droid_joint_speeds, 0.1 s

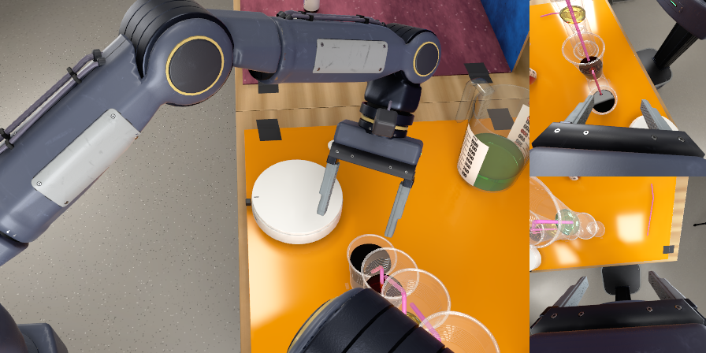R joints -32 34 6 81 -20 79 44, 445 8 1074, 0 0 -100, 0 -100 0, 110. L joints 25 57 -5 46 11 98 39, 528 360 899, -27 -57 -77, -91 42 0, 84. Torso joints 510. Camera 395 -80 1575, 1 61 -79, 100 -4 -2

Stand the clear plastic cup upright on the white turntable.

[0.00, 0.00, 0.00, 0.00, 0.00, 0.00, 0.00, 0.00, 0.08, 0.25, 0.11, -0.19, 0.32, -0.10, 0.35, 0.24, 0.000]
